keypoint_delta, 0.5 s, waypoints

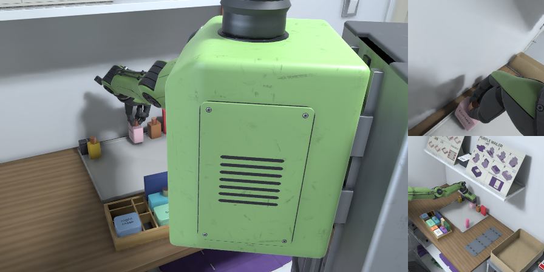R -224 575 1150, -14 99 10, 60 0 80, 11, tips 14 34 125, 24 60 127, 6 59 125, -10 41 58. Base. Camera 662, 1 48 88, 100 -2 0

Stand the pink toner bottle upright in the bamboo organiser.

R500456499507499508494499491t503517494i498488496m500494497r500502498 B500500500
